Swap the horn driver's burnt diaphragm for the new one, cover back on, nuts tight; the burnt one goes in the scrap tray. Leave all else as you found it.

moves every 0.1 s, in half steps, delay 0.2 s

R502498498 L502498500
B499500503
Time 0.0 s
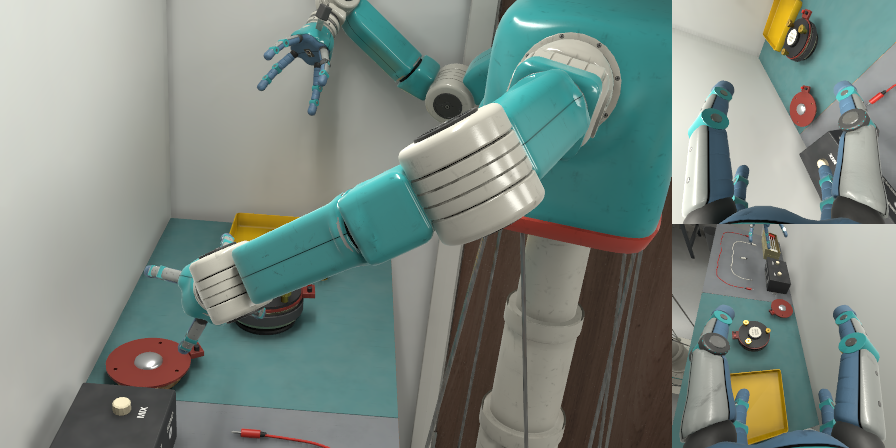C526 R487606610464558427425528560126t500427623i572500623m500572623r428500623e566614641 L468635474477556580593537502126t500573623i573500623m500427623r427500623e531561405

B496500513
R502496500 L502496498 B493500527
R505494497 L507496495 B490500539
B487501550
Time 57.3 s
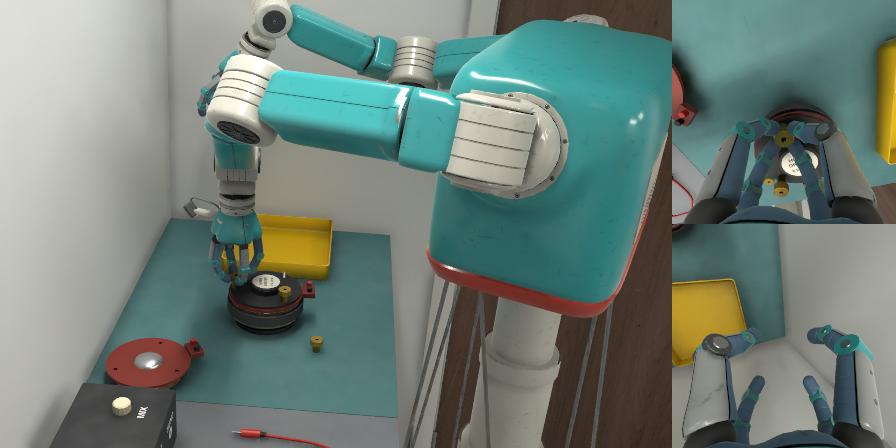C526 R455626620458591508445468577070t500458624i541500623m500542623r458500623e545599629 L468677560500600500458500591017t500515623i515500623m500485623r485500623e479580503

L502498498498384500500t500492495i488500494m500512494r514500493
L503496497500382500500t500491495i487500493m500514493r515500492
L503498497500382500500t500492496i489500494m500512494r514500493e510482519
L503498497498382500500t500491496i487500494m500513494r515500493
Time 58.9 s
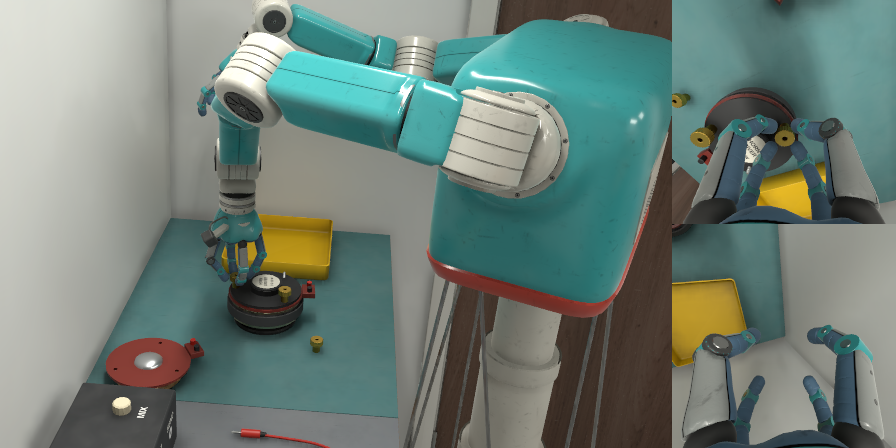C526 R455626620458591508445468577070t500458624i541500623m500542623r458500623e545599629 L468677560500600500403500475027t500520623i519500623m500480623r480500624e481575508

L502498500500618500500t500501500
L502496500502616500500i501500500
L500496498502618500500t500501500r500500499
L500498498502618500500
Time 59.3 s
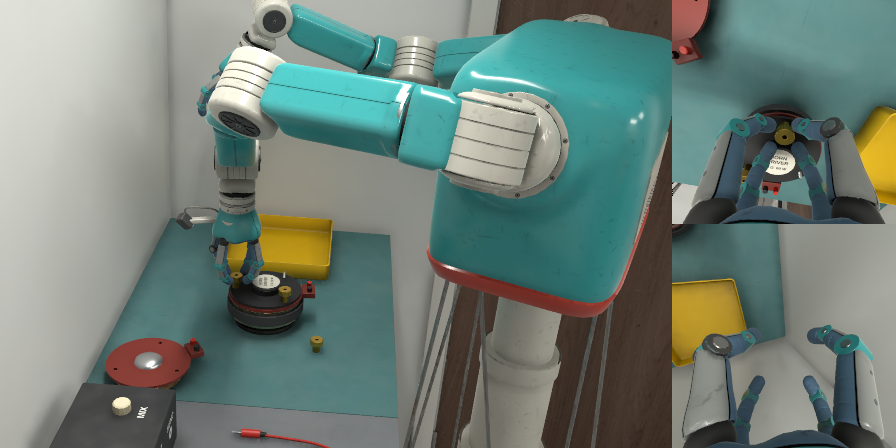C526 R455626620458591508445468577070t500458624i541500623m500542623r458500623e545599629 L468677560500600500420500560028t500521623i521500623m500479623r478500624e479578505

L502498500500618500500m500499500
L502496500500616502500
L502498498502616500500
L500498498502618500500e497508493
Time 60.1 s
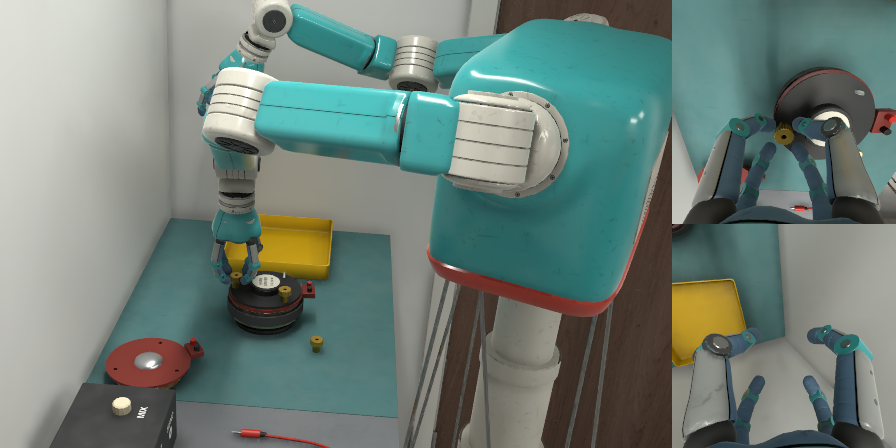C526 R455625620458591508445468577070t500458624i541500623m500542623r458500623e545599629 L468676560500600500568500573030t500522623i521500623m500478623r478500623e477583501

L502496500502616500500
L502498498500616502500
L502500498500618502500e500504498
L500500500502618500500
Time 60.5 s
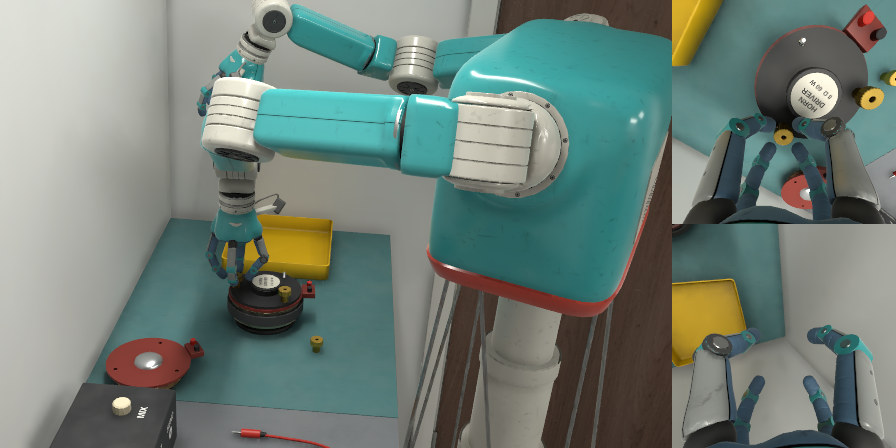C526 R455626620458591508445468577070t500458624i541500623m500542623r458500623e545599629 L468677560500600500598500482030t500522623i521500623m500478623r478500623e477585499

L500500500502608500500t500497500i497500500m500505499r503500500
L502500498500566500500t500496500i496500500r504500500
L502498498500524500500t500496500m500506499
Lt500496500i496500500m500505500r504500500
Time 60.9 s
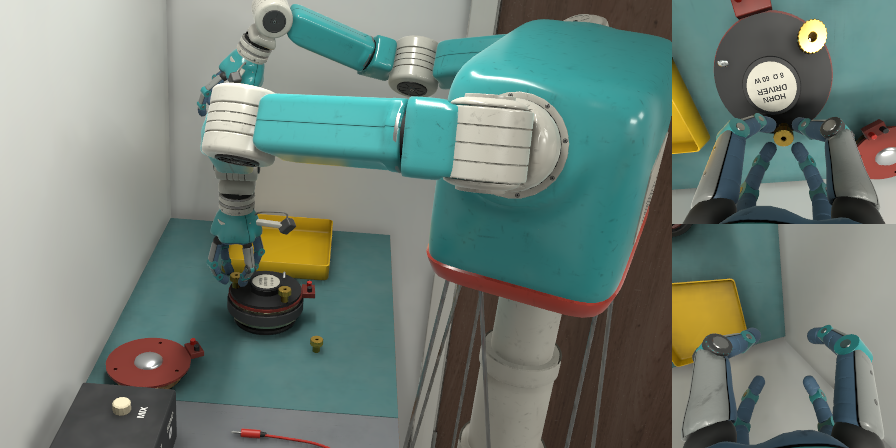C526 R455626620458591508445468577070t500458624i541500623m500542623r458500623e545599629 L468677560500600500554500416027t500520623i520500623m500480623r479500623e477587498

Lt500496500i496500500r504500500
Lt500496500i496500500m500499500r504500500
Lt500499500i501500500r505500500
Lt500499499i498500499m500504499r502500499
Lt500495497i492500496m500511496r507500496
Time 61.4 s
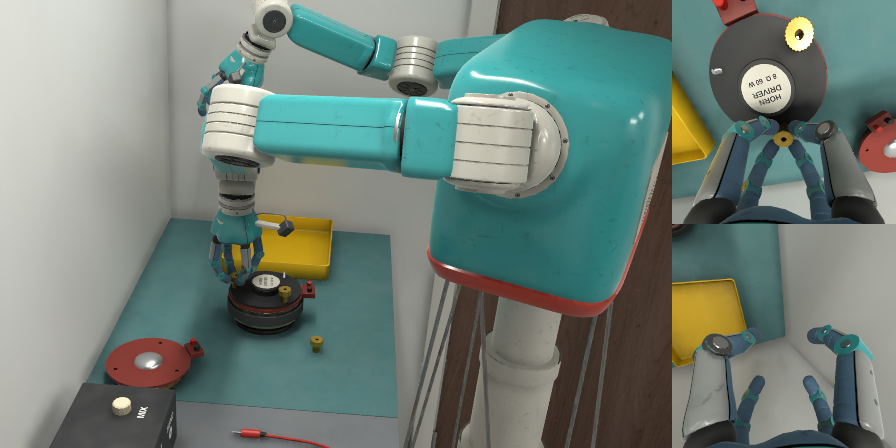C526 R455626620458591508445468577070t500458624i541500623m500542623r458500623e545599629 L468677560500600500550500413019t500516623i516500623m500483623r484500623e477587498

Lt500493497i488500495m500513495r510500495
Lt500493497m500511495
L502498498
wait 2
L502498498498450500500
L502498498498400500500
L502498498500386500500e501492504
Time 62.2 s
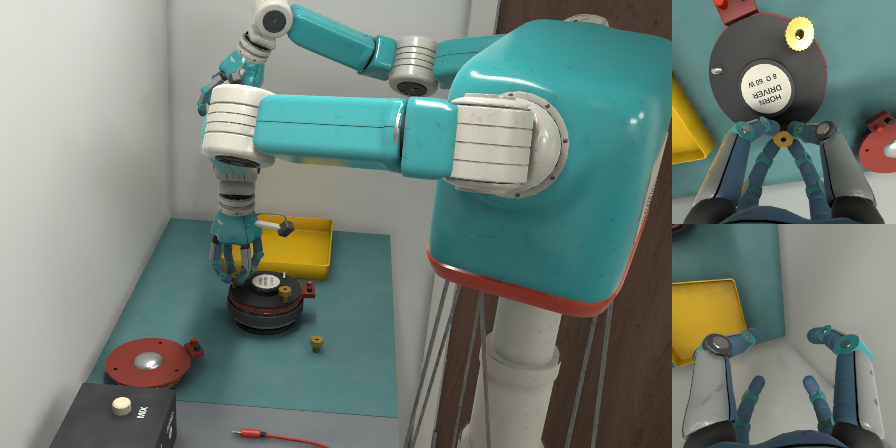C526 R455626620458591508445468577070t500458624i541500623m500542623r458500623e545599629 L468677560500600500555500416017t500515623i515500623m500485623r485500623e477587498

L502498498500384500500
L502498498500382500500
L502498498500382500500
L500498498500382500500t500492496i488501494m500512494r511501494e502490509
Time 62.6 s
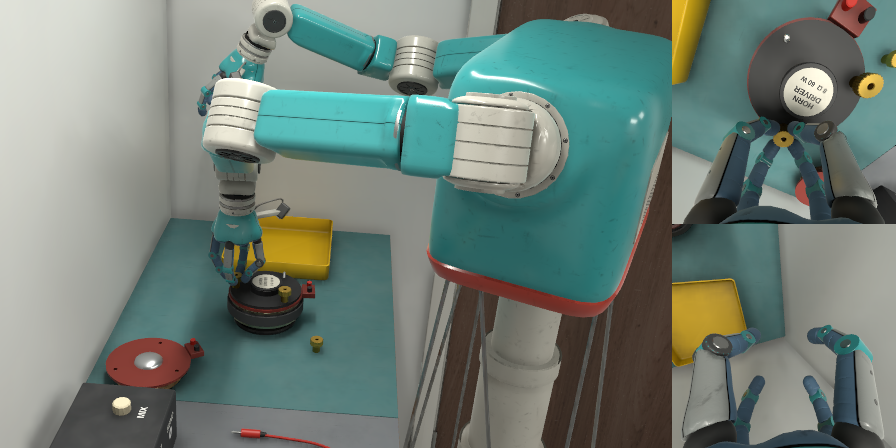C526 R455626620458591508445468577070t500458624i541500623m500542623r458500623e545599629 L468677560500600500599500488017t500515623i516500623m500485623r485500623e477586499

L500498498500382500500i488501494r511501494
L502498498500382500500t500491495i486501493m500514493r513501493
L500498498500382498500i486501493r513501493
L500498498500382498500i486501493r513501493
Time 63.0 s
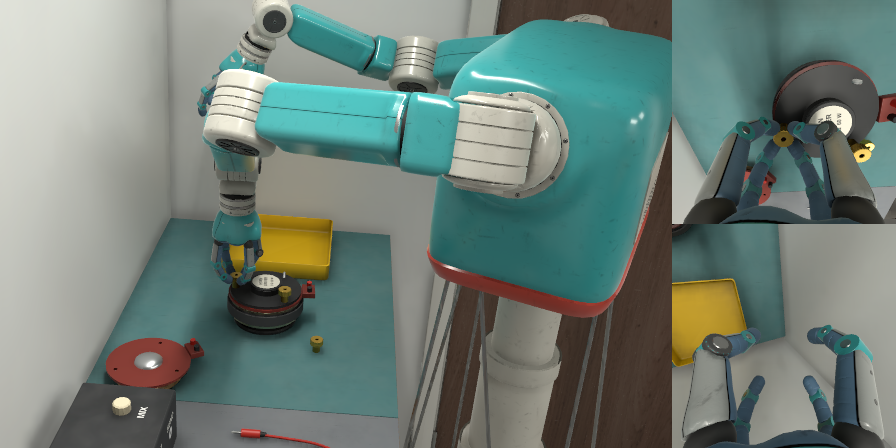C526 R455626620458591508445468577070t500458624i541500623m500542623r458500623e545599629 L468677560500600500579500562017t500515623i515500623m500485623r486500622e477584501

L500498498498384500500i486501493r513501494
L502498498498384500500i486501493r513501493
L500498498500382500500i486501493r513501493e505486513
L500498498500382500500i486501493m501514493r513501493
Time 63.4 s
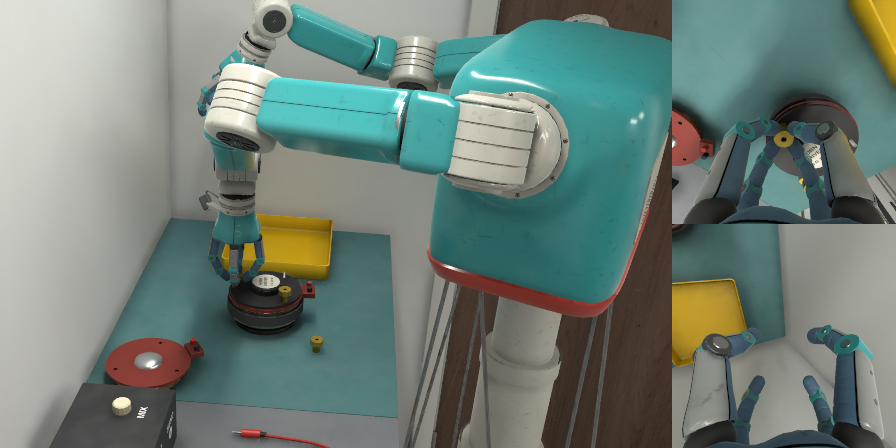C526 R455626620458591508445468577070t500458624i541500623m500542623r458500623e545599629 L468677560500600500490500600016t500515622i515500623m500485623r486500622e478582502

L502498498498382500500i486502493m501514493r513502493
L503498497498382500500i486502493m501514493r513502493
L503498497500382500500i486502493m501514493r513502493
L503498497500382500500i487502493m501514493r514502493
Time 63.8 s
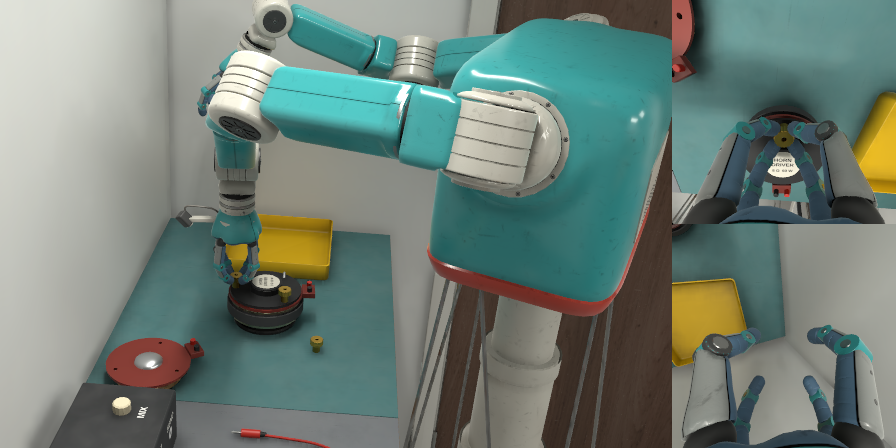C526 R455626620458591508445468577070t500458624i541500623m500542623r458500623e545599629 L468677560500600500416500554016t500515622i515500622m500485623r485500622e479579504

L503498497498382500500i487502493m501514493r514502493
L503498497498382500500i487502494r514502493
L503498497500382500500i487502494r514502493
L503498497500382500500i487502494r514502493
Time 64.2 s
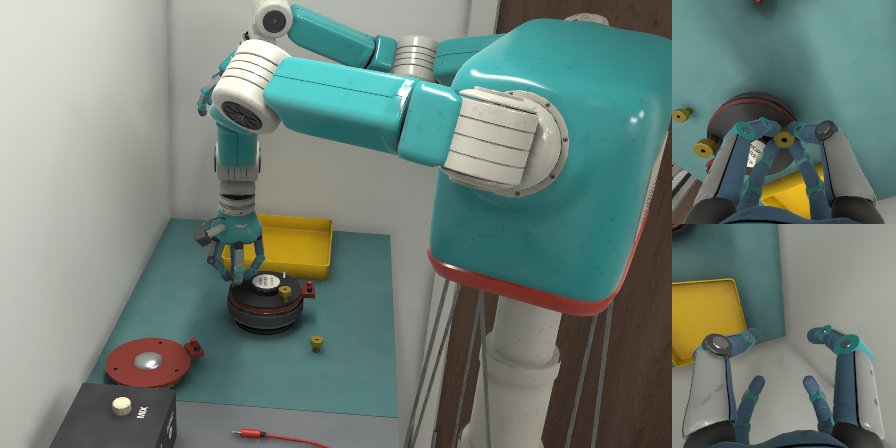C526 R455626620458591508445468577070t500458624i541500623m500542623r458500623e545599629 L468677560500600500405500468016t500515622i515500622m500485623r485500623e480577507

Re500502500 L503498497498392500500t500493497i490502495m500511495r511502495e514486521
L503500497498434500500t500498499i496501498m500504498r504501498
L503498497500486500500t500501500i501500500m500499500r499500500
L503498497500546500500t500502500i502500500m500498500r498500500
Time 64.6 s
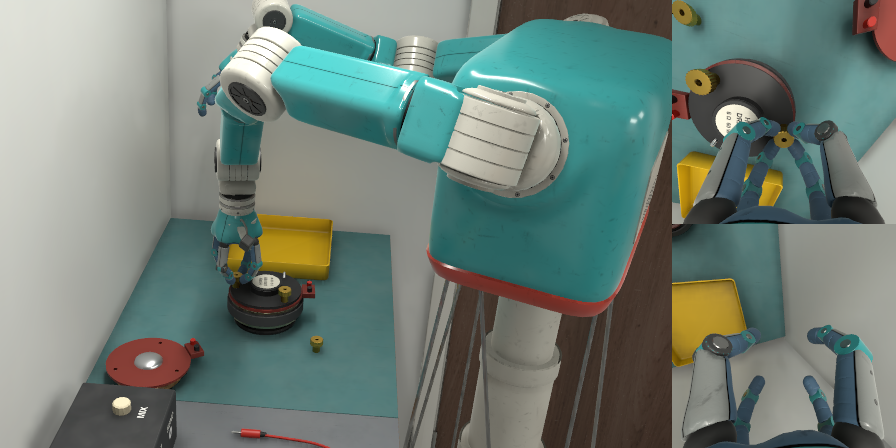C526 R455626620458591508445468577070t500458624i541500623m500542623r458500623e545599629 L468677560500600500453500412016t500515622i515500623m500485623r485500623e483573510

L502496498500594500500t500504500i503500500m500497500r497500500
L502494498500614500500t500504500i504500500m500497500r497500500
L502494500502618500500i503500500
L502494500502618500500m500499500
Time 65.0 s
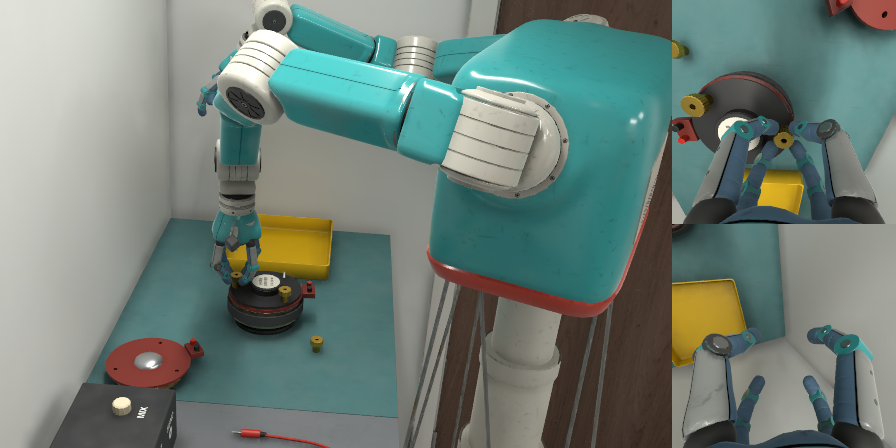C526 R455626620458591508445468577070t500458624i541500623m500542623r458500623e545599629 L468677560500600500424500435023t500518622i517500623m500482623r482500623e482574509

L502496500500616500500i501500500m500499500r498500500
L502498498500618500500t500501500i502500500m500499500
L502496500502618500500
L502496498502616500500t500502501m500499500r499500500
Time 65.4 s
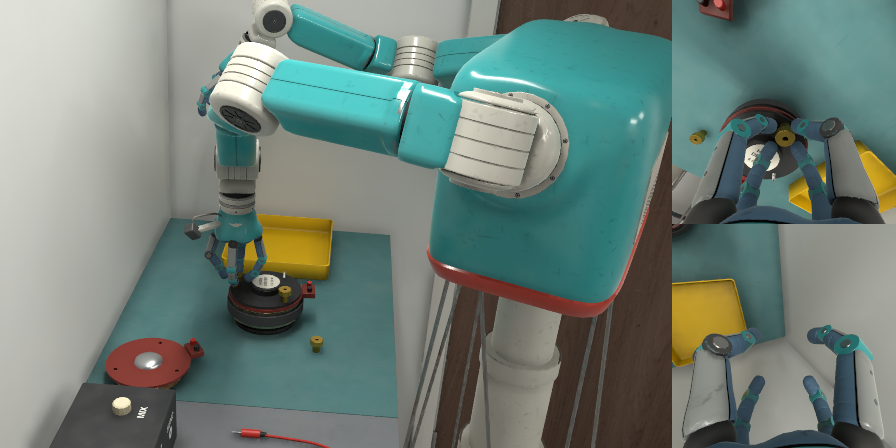C526 R455626620458591508445468577070t500458624i541500623m500542623r458500623e545599629 L468677560500600500400500508026t500520622i520500623m500480623r480500623e480577506

L502496498500616500500m500499500
L502498500500618500500
L500498500502618500500
L500498498502618500500
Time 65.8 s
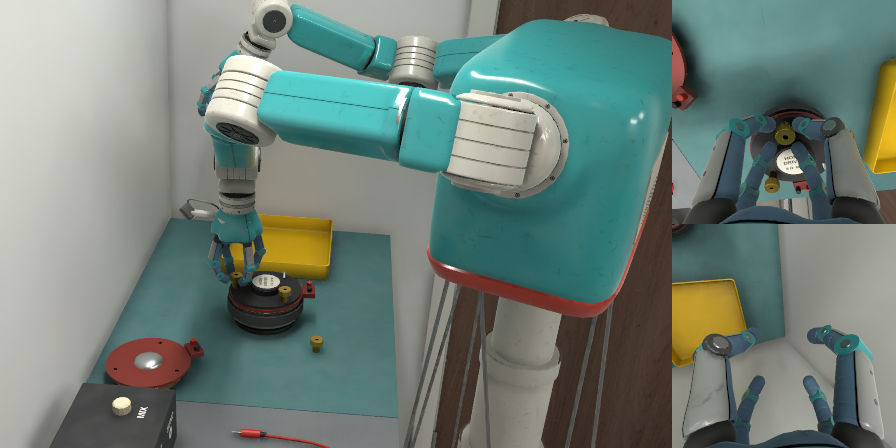C526 R455626620458591508445468577070t500458624i541500623m500542623r458500623e545599629 L468677560500600500453501588030t500522623i521500623m500479623r479500623e478580503

L502496498502616502500e498502498
L502498500502616502500
L502500500500618500500
L502500498500616500500
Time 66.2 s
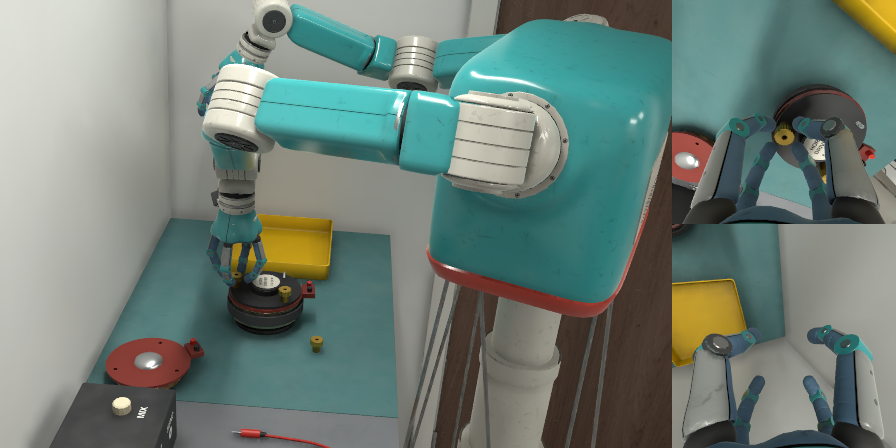C526 R455626620458591508445468577070t500458624i541500623m500542623r458500623e545599629 L468677560500600500539500592030t500522623i521500623m500479623r479500623e477582501

L500500498502608500500t500495500i497500500m500505500r504500500
L500498498500568500500t500494500i496500500r505500500
L502498500500524500500m500506500
Lt500494499i496500500m500506499r505500500
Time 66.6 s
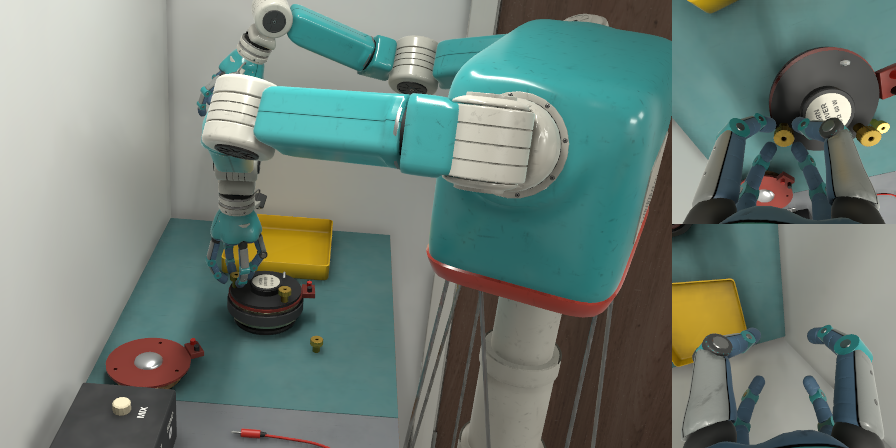C526 R455626620458591508445468577070t500458624i541500623m500542623r458500623e545599629 L468677560500600500594500535027t500520623i520500623m500480623r480500623e477585500

Lt500498499i496500500m500506499r505500500
Lt500500499i496500500m500501499r505500500
Lt500497499i498500499m500504498r503500499
L502498498500492500500t500492497i493500496m500509495r508500495
L502498498500450500500t500489495i487500493m500515493r513500492
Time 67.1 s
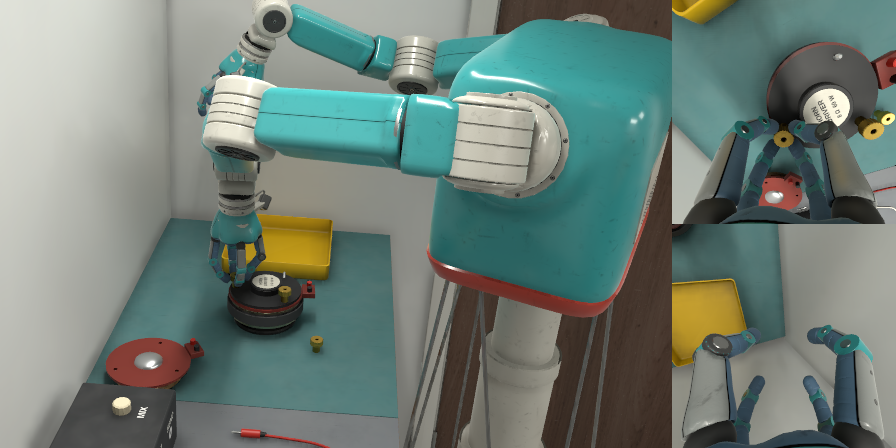C526 R455626620458591508445468577070t500458624i541500623m500542623r458500623e545599629 L468677560500600500595500530019t500517623i517500623m500484624r484500624e477585500

L502496500500406500500t500489495i485500493m500516492r514500492
L502496500498388500500i486500493
L502496498498384500500e504488511
L500496498500382500500
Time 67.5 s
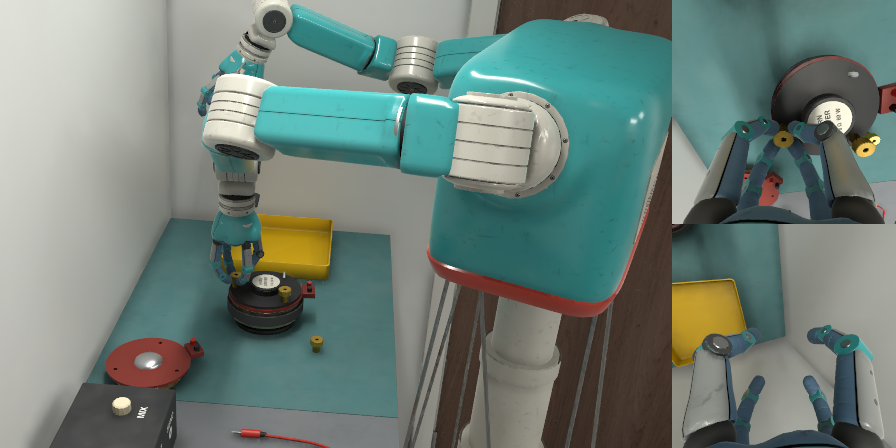C526 R455626620458591508445468577070t500458624i541500623m500542623r458500623e545599629 L468677560500600500578500563017t500515623i516500622m500485623r486500622e477585500

L500496498500382500500
L500496498500384500500
L500496498498382500500
L500496498498382500500
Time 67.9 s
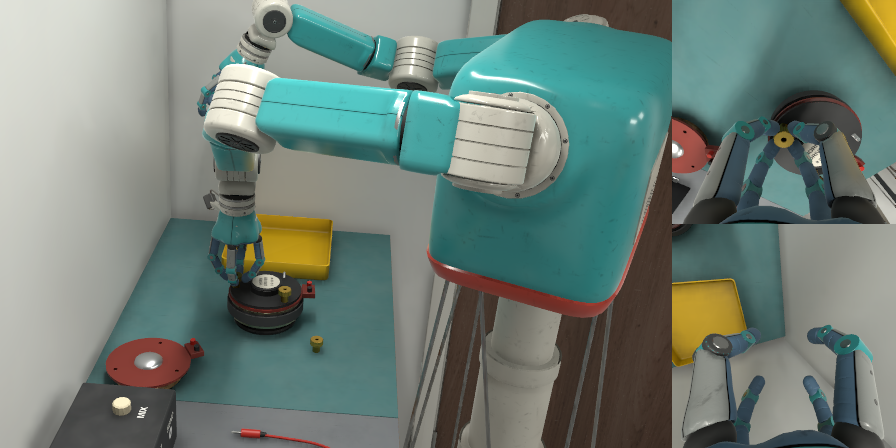C526 R455626620458591508445468577070t500458624i541500623m500542623r458500623e545599629 L468677560500600500501500600017t500515623i516500622m500485623r486500622e478582502

L500498498498382500500e507486514
L501496496500382500500
L501496496500382500500
L501498496498382500500
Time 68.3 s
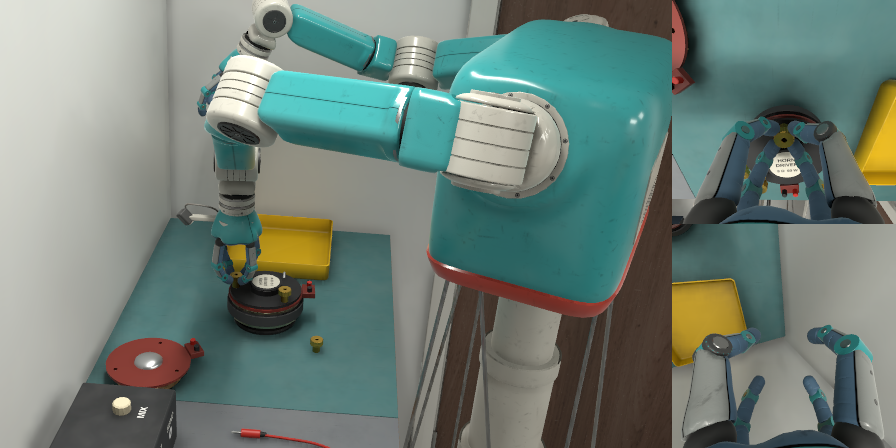C526 R455626620458591508445468577070t500458624i541500623m500542623r458500623e545599629 L468677560500600500423500563017t500515623i515500622m500485623r485500623e479580504

L503498497498384500500
L503496497498382500500
L502496498498384500500
L502494498500384500500
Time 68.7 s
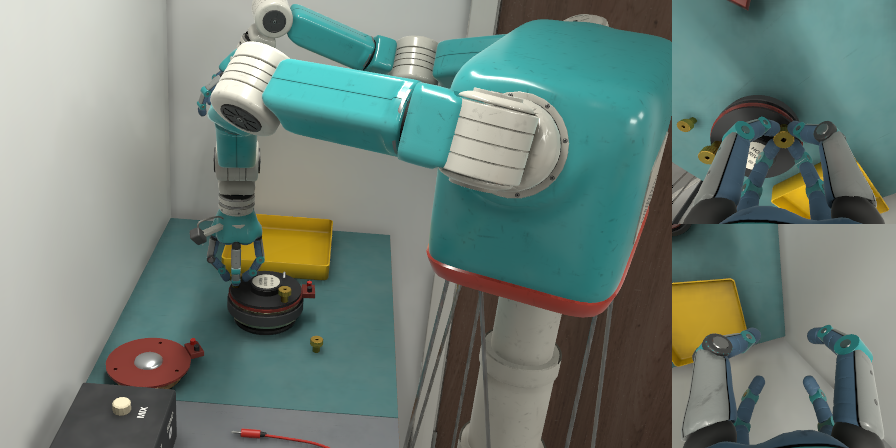C526 R455626620458591508445468577070t500458624i541500623m500542623r458500623e545599629 L467677560500600500401500490016t500515623i515500622m500485623r485500623e480577506

L503492497500390500500
L503492497500432500500
hold
hold
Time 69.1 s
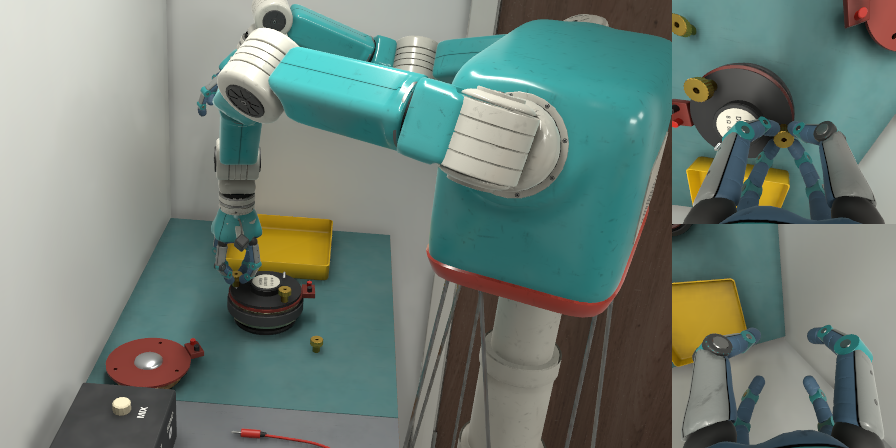C526 R455626620458591508445468577070t500458624i541500623m500542623r458500623e545599629 L468677560500600500453500412016t500515623i515500622m500485623r485500623e482573510

hold
L502484498i488501494m500514493
L505472495500502500500
L516472473500518500500r513501494
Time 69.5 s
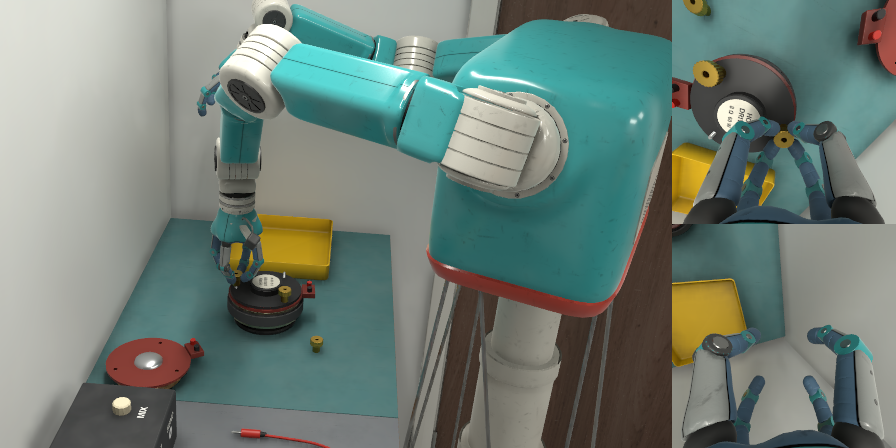C526 R455626620458591508445468577070t500458624i541500623m500542623r458500623e545599629 L468676560500600500462500407016t500515623i515500622m500485623r485500623e483572510

L528484447500536500500
L537498424500552500500
L546512412500562500500
L546528412500566500500i489501495m500513494r512501494e483492466
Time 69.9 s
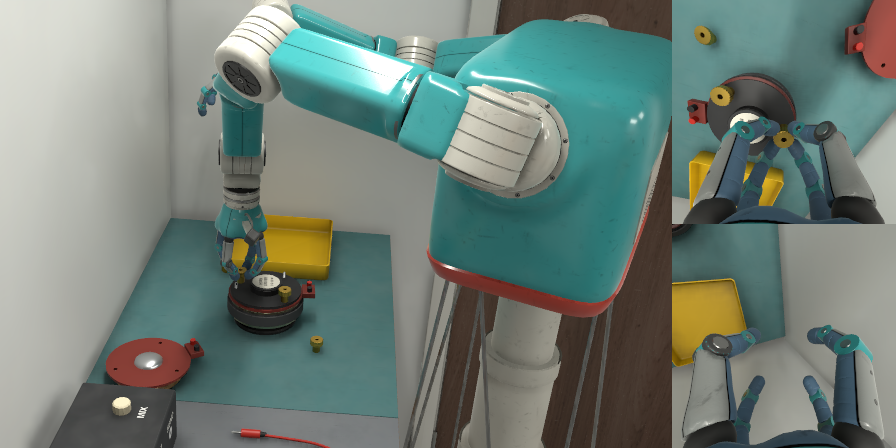C526 R455626620458591508445468577070t500458624i541500623m500542623r458500623e545599629 L471672554500600500450500413016t500515623i515500622m500485623r485500623e481565507

L544542420498566500500i489501495r512501494e475524458
L534558438500562500500i489501495r512501494e471556455
L523566460500554500500r512501494e475576458
Re500500500 L513560478500534500500i489501494r512501494e485574468
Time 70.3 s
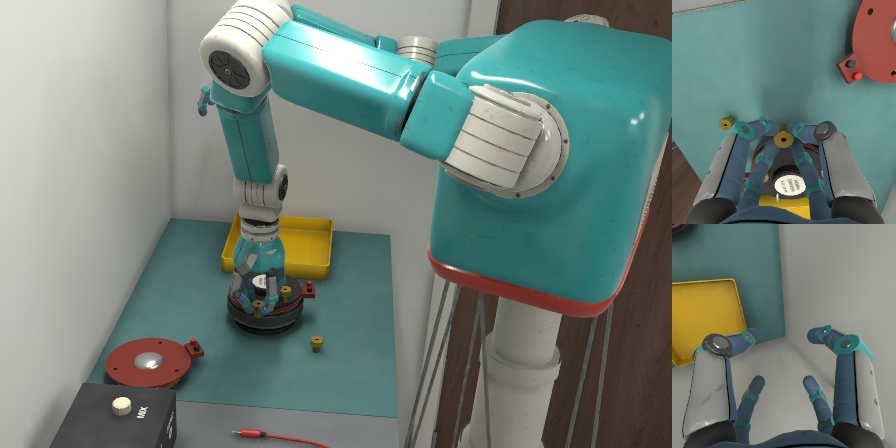C526 R455626620458591508445468577070t500458624i541500623m500542623r458500623e545599629 L480679535500600500415500447017t500515623i516500622m500485623r485500623e477563498

L504546493502514500500e491560476
L502528498e496542483
L500510500t500493496i491501496m500510495r509501495e498520491
Lt500497499i497500499m500504499r503500499e499510496
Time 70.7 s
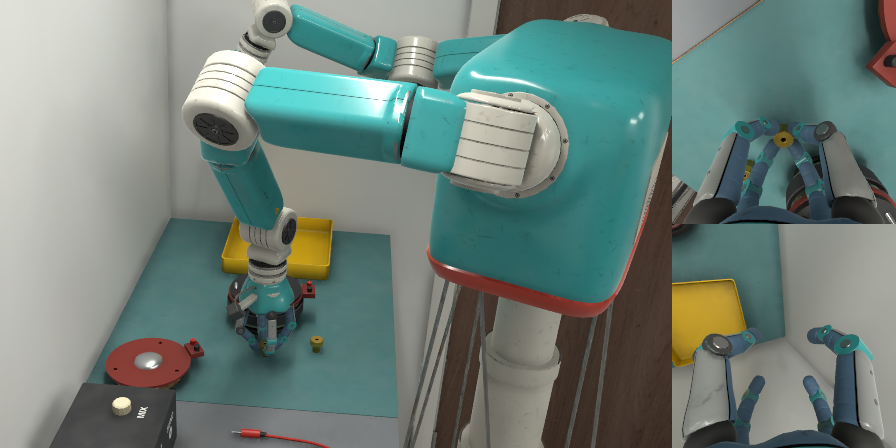C526 R455626620459591508445468577070t500458624i541500623m500542623r458500623e545599629 L483692530500600500404500473017t500515623i516500622m500485623r485500623e473578491

Lt500501500i501500500m500499500r499500500
Lt500502500i502500500m500498500r498500500
Lt500503500i503500500m500497500r497500500
Lt500504500i504500500m500496500r496500500
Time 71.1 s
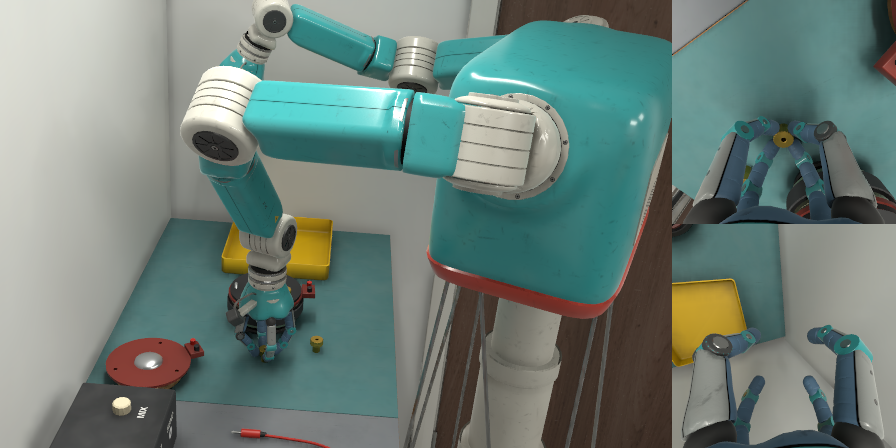C526 R455626620458591508445468577070t500458624i541500623m500542623r458500623e545599629 L483694530500600500404500473018t500516623i517500623m500484624r485500623e472581489

Lt500507500i507500500m500493500r493500500
Li504500500
Lm500496500
L502496500500502500500t500502500i502500501m500497500r497500501
